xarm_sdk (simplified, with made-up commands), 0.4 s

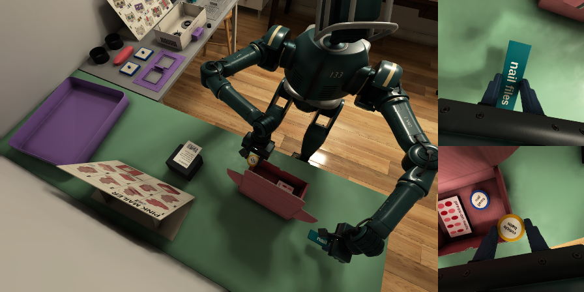R 481 -64 903, 15 -1 -99, -4 -100 1, 46. L 607 310 848, 1 -11 -99, -100 -3 -1, 33. Base. Camera 849 40 1720, -38 -28 -88, -53 85 -4
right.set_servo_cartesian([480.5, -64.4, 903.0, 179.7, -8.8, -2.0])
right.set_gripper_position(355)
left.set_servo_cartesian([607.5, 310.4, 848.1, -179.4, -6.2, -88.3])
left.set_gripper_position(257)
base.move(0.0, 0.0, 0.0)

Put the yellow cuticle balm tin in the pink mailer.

right.set_servo_cartesian([479.8, 8.3, 894.1, 180.1, -7.9, -0.1])
right.set_gripper_position(279)
left.set_servo_cartesian([607.4, 310.4, 848.1, -179.4, -6.3, -88.3])
left.set_gripper_position(182)
base.move(-0.1, 0.1, 0.0)
